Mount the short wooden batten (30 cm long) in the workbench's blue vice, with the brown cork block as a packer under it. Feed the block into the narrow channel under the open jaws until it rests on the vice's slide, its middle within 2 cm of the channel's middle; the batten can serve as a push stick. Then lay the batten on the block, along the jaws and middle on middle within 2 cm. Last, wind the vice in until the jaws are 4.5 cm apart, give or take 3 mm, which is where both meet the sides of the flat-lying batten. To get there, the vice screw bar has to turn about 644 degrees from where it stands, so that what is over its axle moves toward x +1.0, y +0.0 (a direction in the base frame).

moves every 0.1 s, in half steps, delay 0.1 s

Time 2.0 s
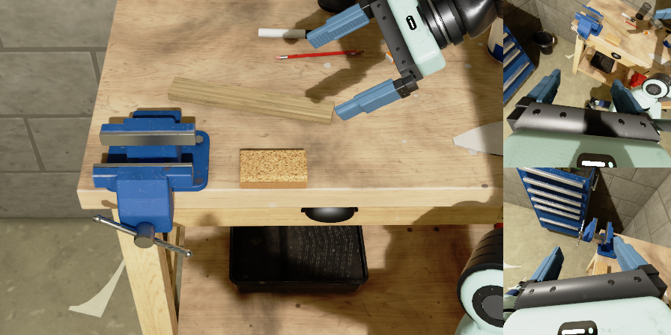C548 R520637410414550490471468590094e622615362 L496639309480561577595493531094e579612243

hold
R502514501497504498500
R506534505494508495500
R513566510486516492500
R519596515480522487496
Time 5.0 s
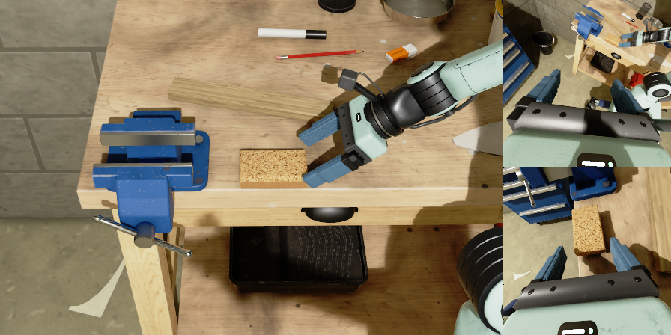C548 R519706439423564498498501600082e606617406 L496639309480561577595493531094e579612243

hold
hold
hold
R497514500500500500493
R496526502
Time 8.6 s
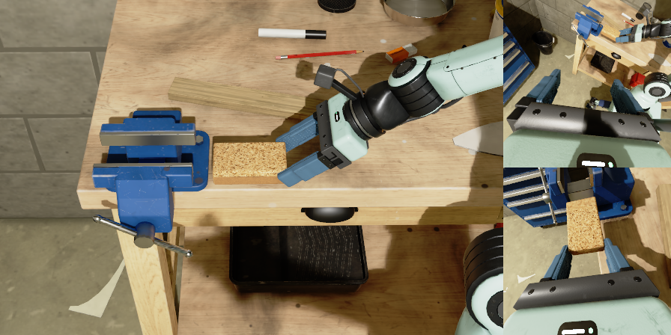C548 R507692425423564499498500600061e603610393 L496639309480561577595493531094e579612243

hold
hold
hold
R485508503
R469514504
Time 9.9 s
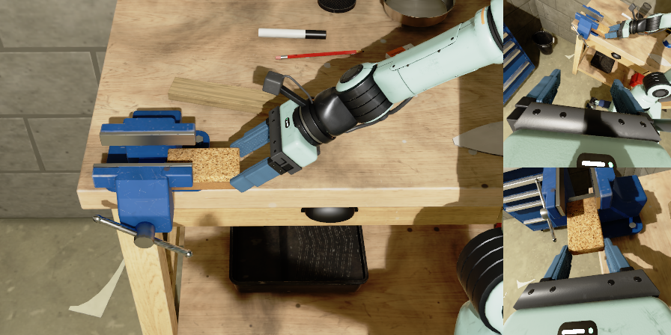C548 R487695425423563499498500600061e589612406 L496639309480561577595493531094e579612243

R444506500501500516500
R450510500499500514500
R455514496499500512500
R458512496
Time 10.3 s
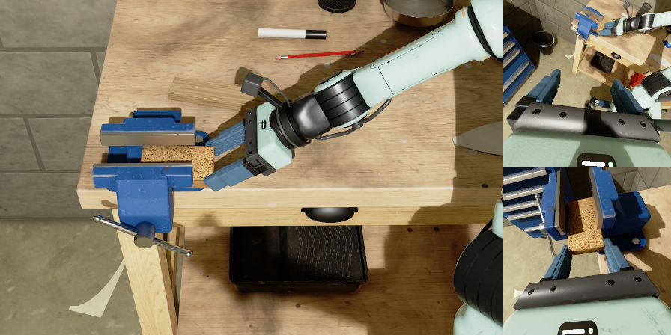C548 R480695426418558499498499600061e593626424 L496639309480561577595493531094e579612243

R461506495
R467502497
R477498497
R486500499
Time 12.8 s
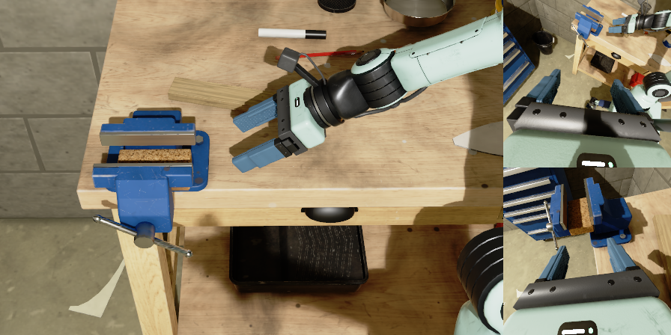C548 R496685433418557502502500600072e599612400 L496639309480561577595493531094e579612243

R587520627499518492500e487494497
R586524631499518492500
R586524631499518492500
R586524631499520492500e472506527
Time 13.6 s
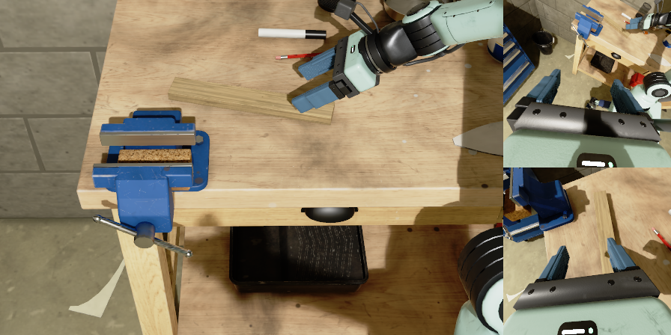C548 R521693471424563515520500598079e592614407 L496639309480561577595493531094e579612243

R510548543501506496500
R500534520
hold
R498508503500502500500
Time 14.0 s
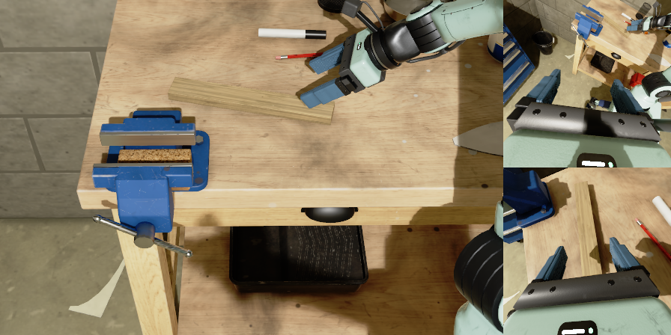C548 R522698477425564517522500598080e592617412 L496639309480561577595493531094e579612243

R499502502
R500500500
hold
hold
hold
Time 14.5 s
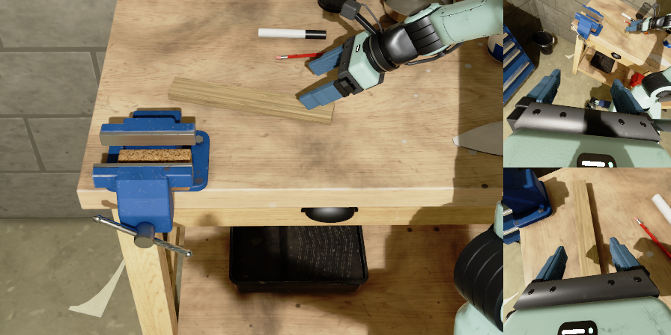C548 R522699477425564518523500597080e593617412 L496639309480561577595493531094e579612243

R493514500
R486530502500500500497
R479548501
R474560501500500500494
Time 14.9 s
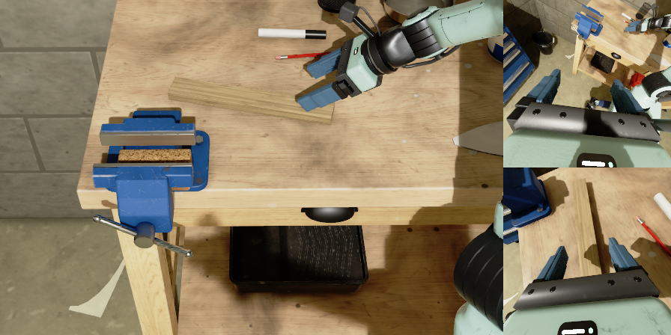C548 R520703477425564517523500597071e594619415 L496639309480561577595493531094e579612243

R479558501
R484550501
R492532501
hold
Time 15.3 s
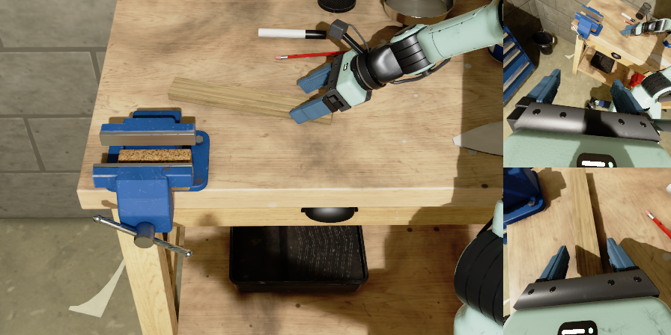C548 R517710477425564517523500597071e596625421 L496639309480561577595493531094e579612243

hold
R500502500501500498490
hold
hold
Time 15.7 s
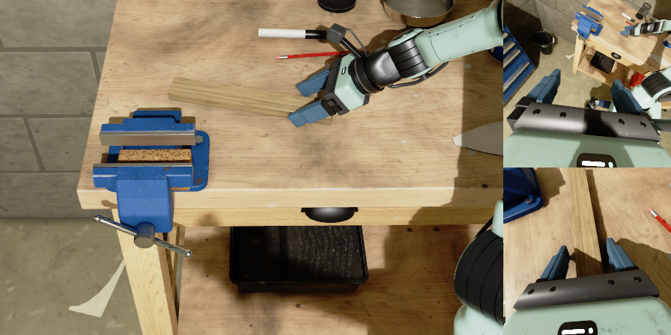C548 R517711477426564518523500597061e596625421 L496639309480561577595493531094e579612243

hold
R500500500500500500495
hold
R500500500500500500460
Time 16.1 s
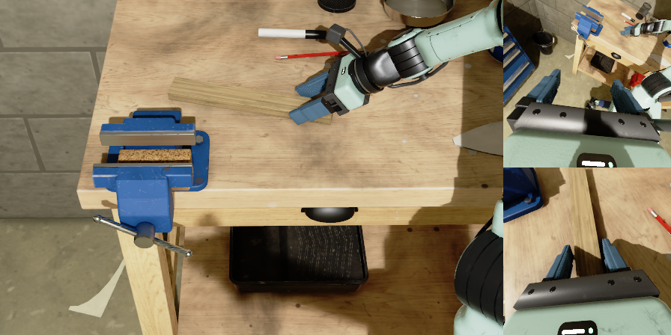C548 R517711477426564518523499597056e596625421 L496639309480561577595493531094e579612243

R500500500500500500460
R500500500500500500490
R500500500500500500490
R500500500500500500490
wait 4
R496478495
R491456488
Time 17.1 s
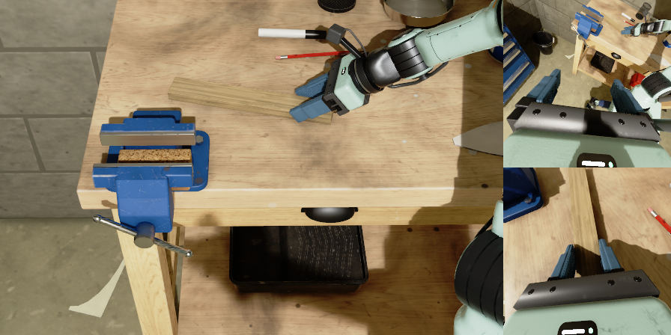C548 R517710477426565518523499597044e596625421 L496639309480561577595493531094e579612243

R484428478
R477410467
R470400457
R462396448e472444418
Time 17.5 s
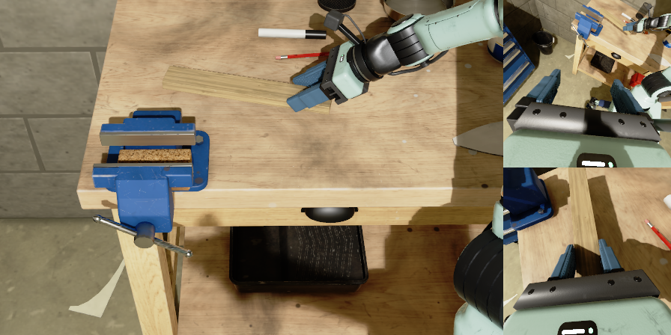C548 R515698473426565518523499597044e590616411 L496639309480561577595493531094e579612243

R455398438499498502500e496456424
R448396430e516466429
R440404417499494502500e521474436
R433416406499490502500
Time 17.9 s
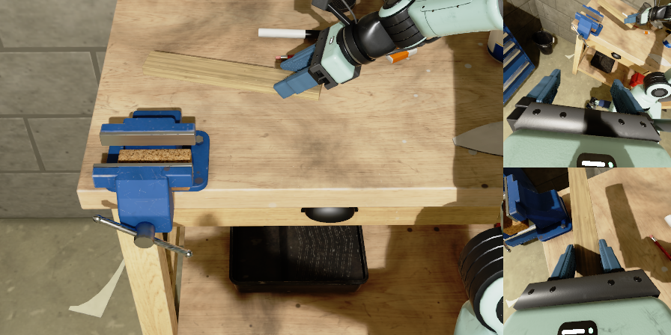C548 R508683464426565517523500597044e590610400 L496639309480561577595493531094e579612243

R426438393499484502500
R421458386500482503500
R417478381502478501500
R417492381502478501500
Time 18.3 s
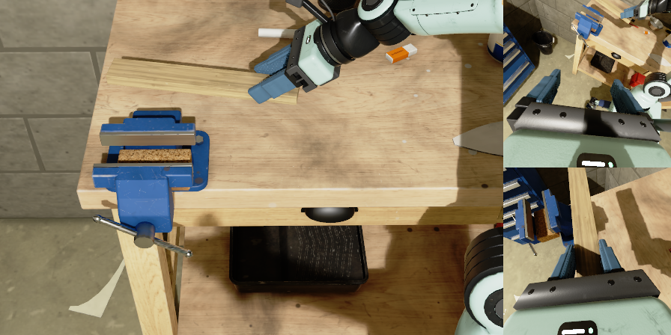C548 R496675447424565511514500599044e591608394 L496639309480561577595493531094e579612243

R420498384500476500500
R424502389499478502500
R436502406499480502500
R452500425499486502500
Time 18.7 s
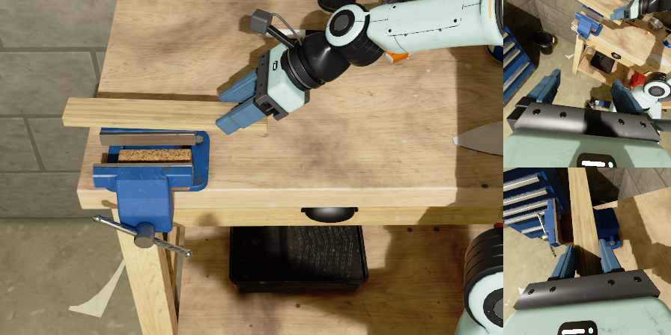C548 R484675430424565502503500600044e588607394 L496639309480561577595493531094e579612243

R470500454
hold
hold
R498498496500498503500
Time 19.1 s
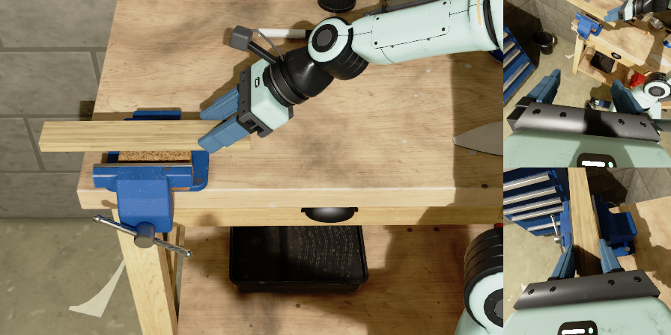C548 R480676425424565500499500600044e586607394 L496639309480561577595493531094e579612243

hold
hold
hold
R500518503
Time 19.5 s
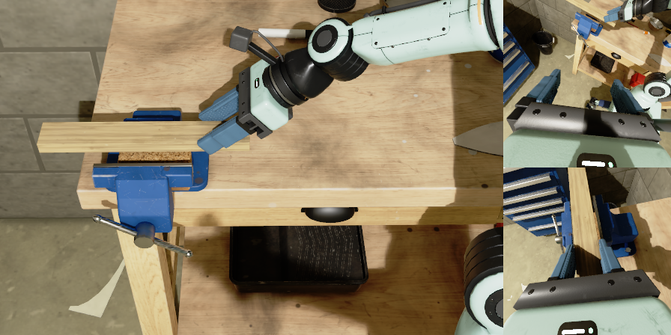C548 R480676425423564499499500600044e586607394 L496639309480561577595493531094e579612243

R502536504
R502556504
R502562501
R500558500
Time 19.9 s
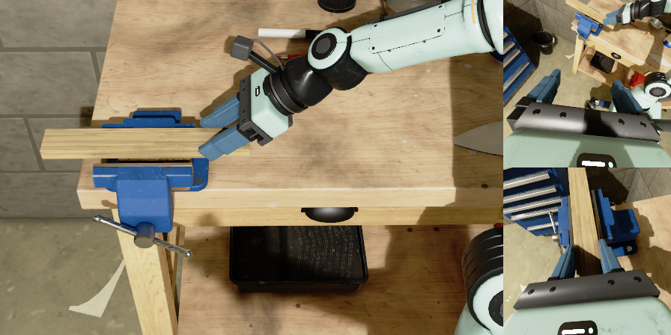C548 R480682425423564499499500600044e585608398 L496639309480561577595493531094e579612243

R500544500
R501528498
hold
hold
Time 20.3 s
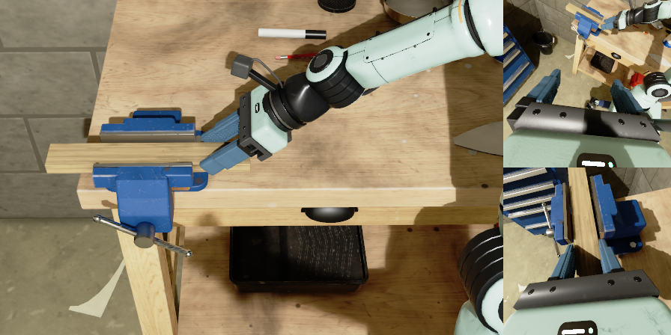C548 R481688425423564499499500600044e584610401 L496639309480561577595493531094e579612243

hold
hold
R500500500500498500520
hold
hold
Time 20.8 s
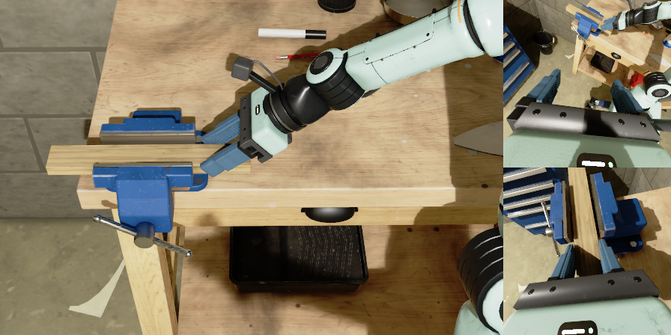C548 R481688425423564499498500600064e584610401 L496639309480561577595493531094e579612243

R500500500500500500500
R500496500
R507476500
R514452501
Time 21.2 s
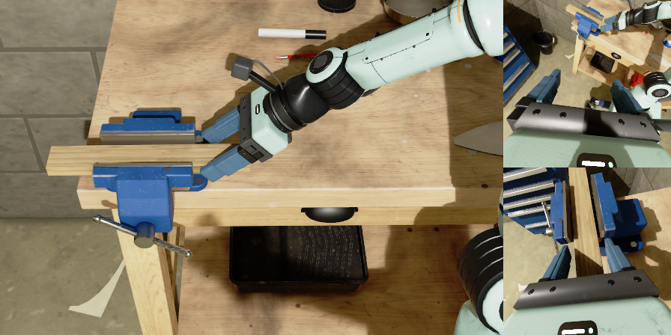C548 R481687425423564499498500600064e584609401 L496639309480561577595493531094e579612243

R521422499500504503500
R518404496504510505500
R497412488506522509500
R473432479510532513500
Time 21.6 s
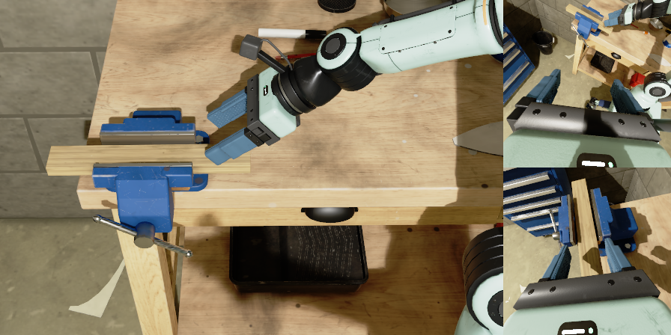C548 R483675425422562503502499600064e590607392 L496639309480561577595493531094e579612243

R452454474512540517500
R442466471513544520500
R439470471514544521500
R439472471514544521500
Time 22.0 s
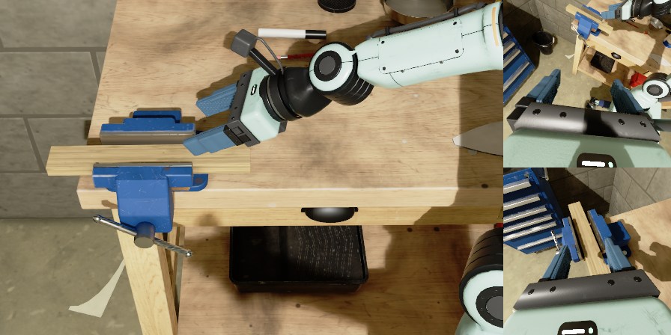C548 R476668421419554524524494597064e587604384 L496639309480561577595493531094e579612243

R440474469514544521500
R442478468514546521500e427492447
R446484466513546520500e426498471
R452488464511546519495
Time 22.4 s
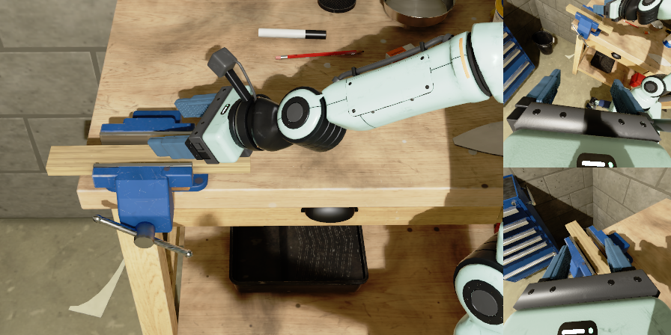C548 R466664416422543547547490588064e576603375 L496639309480561577595493531094e579612243

R458494460511546516500
R463496459509546514493
R474498462509542512500
R484496468504538511500
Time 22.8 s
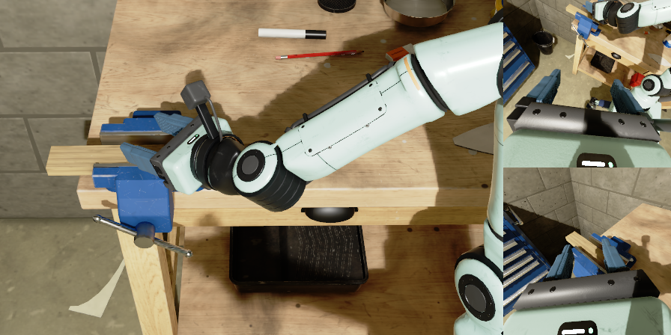C548 R460664410433534566567491574054e562606387 L496639309480561577595493531094e579612243

R491496473504536511492e376604655
R492500468503538510500e363610609
R489510459504542508490e353606554
R489518449504546508500e353592498
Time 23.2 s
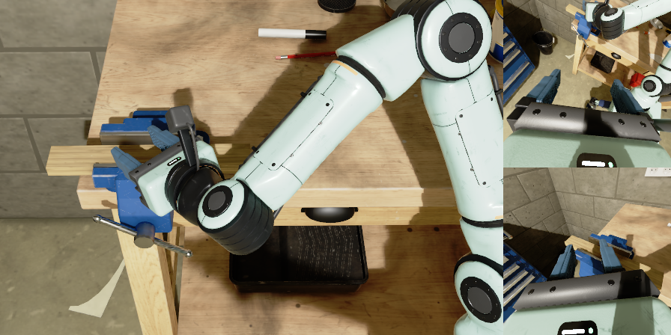C548 R459664406446531578581494559036e544621407 L496639309479561577595493531094e579612243

R491524440504548508489e363576458
R496526436505550506500e385550420
R499528436505550506488e409520388
R501536440505552506500e431504367
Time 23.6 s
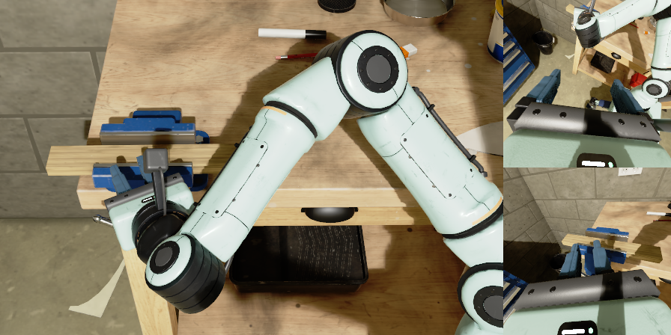C548 R457669396469528591594496533013e525631399 L496639309480561577595493531094e579612243

R502546448507552508493e440506361
R504566465508548509500e444522376
R505588484514540508495e444542402
R504594501515530507500e450550427
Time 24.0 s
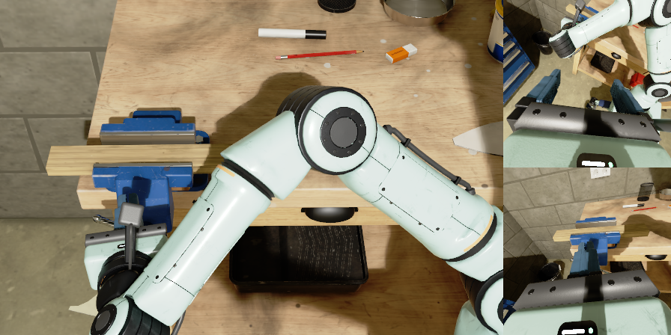C548 R458677391490523597599498511000e515633379 L496639309480561577595493531094e579612243

R503586510512520504500e462544448
R503560510509512502500e477530465
R502534507
hold
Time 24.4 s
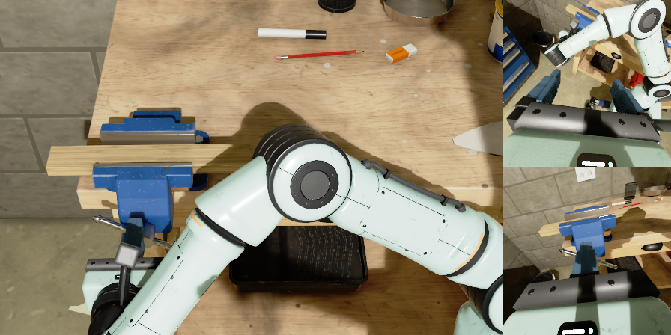C548 R458688392498517598600500502000e511639373 L496639309480561577595493531094e579612243

hold
hold
hold
R498502516e504494501
R497506533499500502500e507488500
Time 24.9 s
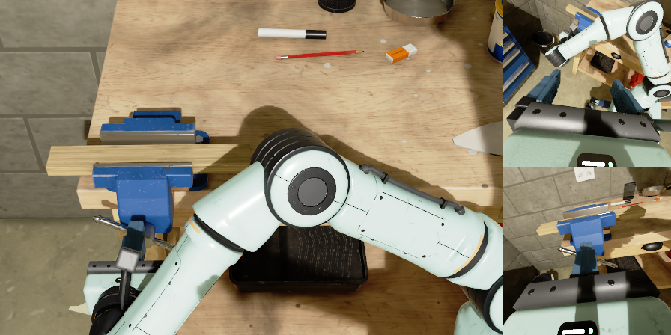C548 R458689393499517598600500502000e510639372 L496639309480561577595493531094e579612243

R495508546e508486499
R491508548e506488495
R482508537e501496486
R471510525e494508478
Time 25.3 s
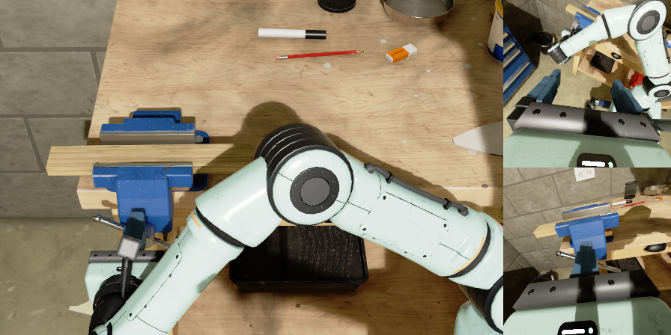C548 R457690399499517598600500501000e512637372 L496639309480561577595493531094e579612243

R459520514e482526474
R450530507500500500500
R448548503
R452564501
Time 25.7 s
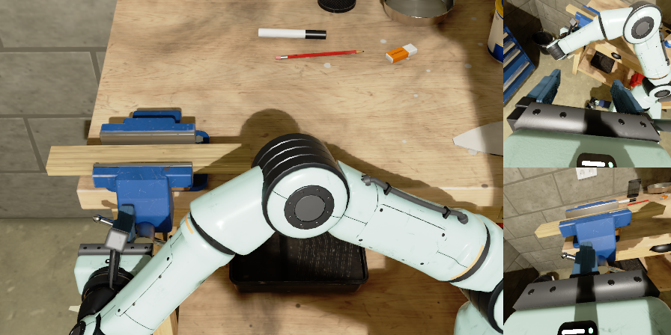C548 R452693401500517598600500500000e508642368 L496639309480561577595493531094e579612243

R462582501
R480592500
R510592500
R534590501
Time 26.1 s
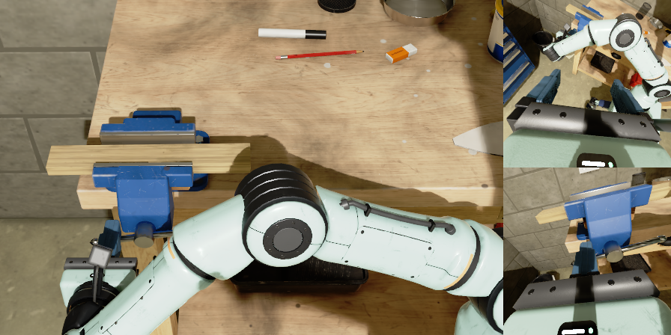C548 R447703402500517599600500500000e504651366 L496639309480561577595493531094e579612243

R557576501
R574556502
R589528502
R593502503
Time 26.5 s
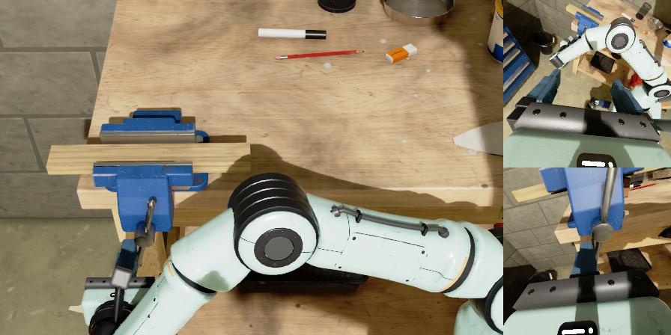C548 R456714402498517599600501502000e504650367 L495639309480561577595493531094e579612243

R592476502
R588456504
R569432505
R542414504
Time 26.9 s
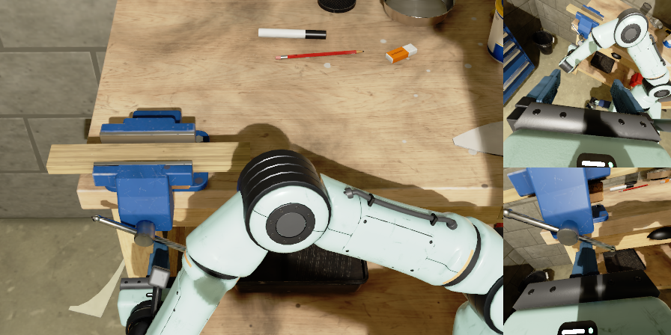C548 R466711402497518598600500503000e509641370 L495639309480561577595493531094e579612243

R512408504
R488406503
R465414503
R442428503
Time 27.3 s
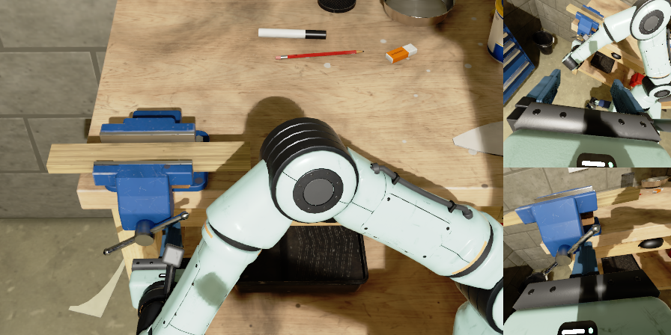C548 R468698402498518598600500502000e514633372 L495639309480561577595493531094e579612243

R422456500
R412480500
R412508500
R412528500
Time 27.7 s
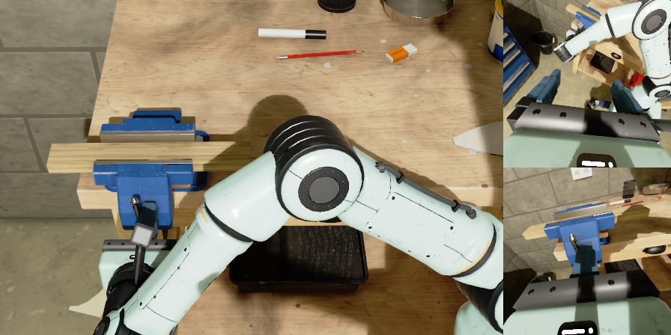C548 R459692403500518598600499500000e512637370 L496639309480561577595493531094e579612243

R420554499
R440576499
R468590498
R494596501
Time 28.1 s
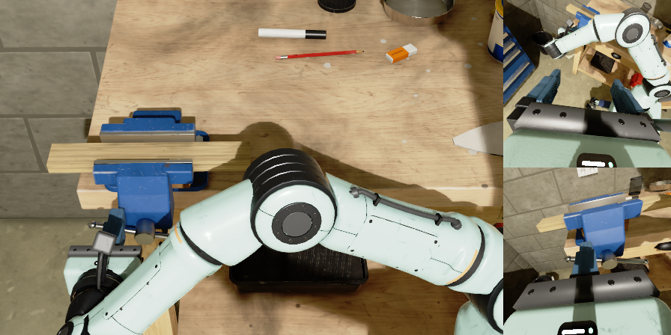C548 R448698403500517599600500500000e505648367 L496639309479561577595493531094e579612243

R523594500
R543590500
R564574501
R582548502
